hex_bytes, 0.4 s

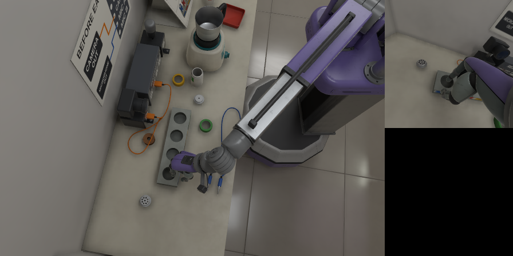R -33 1085 189, -13 96 -25, -90 -1 43, 7, tips 15 29 122, 15 66 123, 6 36 86, -9 32 78, -19 32 71. Base. Camera 1169, 1 95 32, 100 -2 0

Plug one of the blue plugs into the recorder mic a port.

7F87FD7F3800800800EAC800800800800800800800800800800800800800800800751412804
